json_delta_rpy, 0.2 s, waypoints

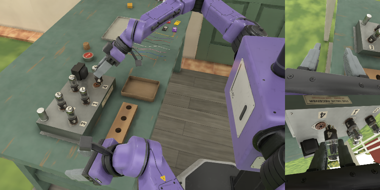R 612 -140 124, 65 38 -66, -28 93 26, 27. L 554 248 152, 81 -14 -57, -17 -99 0, 54. Camera 351 507 697, 10 -69 -72, -99 -14 0

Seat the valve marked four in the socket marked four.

{"right": {"position": {"x": 10.0, "y": -4.6, "z": -4.3}, "rotation": {"roll": -9.7, "pitch": -10.1, "yaw": 13.6}, "grip": 0.00}, "left": {"position": {"x": 0.0, "y": -0.1, "z": 0.1}, "rotation": {"roll": 0.0, "pitch": -0.3, "yaw": 0.2}}}
